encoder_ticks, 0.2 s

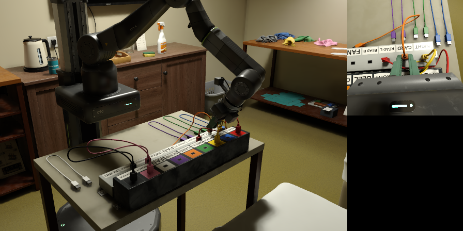R joints -22 67 60 12 87 17, 540 171 90, -58 -1 -82, -1 100 0, 15. Torso joints 543. Base. Camera 1253 -632 566, -70 61 -38, 66 75 0
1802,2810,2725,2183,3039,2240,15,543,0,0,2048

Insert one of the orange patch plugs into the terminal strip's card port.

1803,2809,2726,2183,3039,2238,0,543,0,0,2048
